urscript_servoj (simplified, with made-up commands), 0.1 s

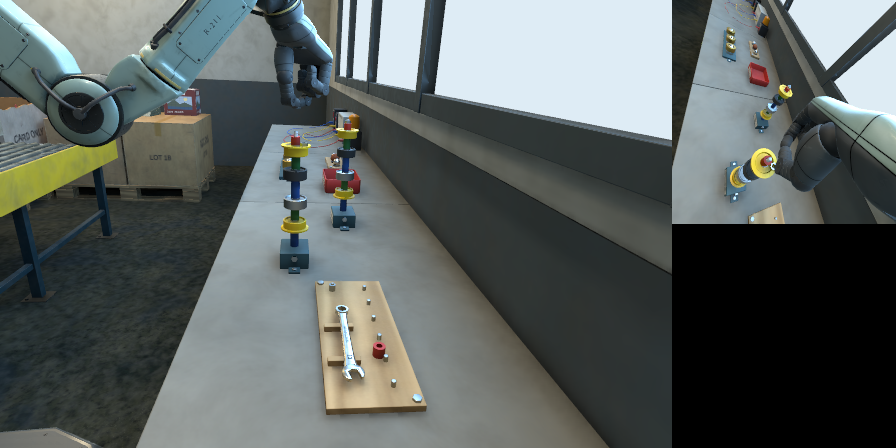R joints -2 38 100 28 -109 -31, 683 126 317, 0 1 -100, 65 76 0, 0, tips 22 48 128, 25 63 131, 8 53 77, -13 51 69. Torso joints 678. Camera 621 -691 394, 16 92 -35, 99 -16 5
servoj([-0.0344, 0.6697, 1.7410, 0.4955, -1.8988, -0.5472])
rq_move(255)
set_thumb([0.022, 0.048, 0.128])
set_index([0.025, 0.063, 0.131])
set_middle([0.008, 0.053, 0.077])
set_ring([-0.013, 0.051, 0.069])
set_torso([0.678])

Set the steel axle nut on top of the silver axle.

servoj([-0.0340, 0.6682, 1.7419, 0.4934, -1.8971, -0.5449])
set_index([0.025, 0.064, 0.130])
set_middle([0.008, 0.053, 0.081])
set_ring([-0.013, 0.050, 0.072])
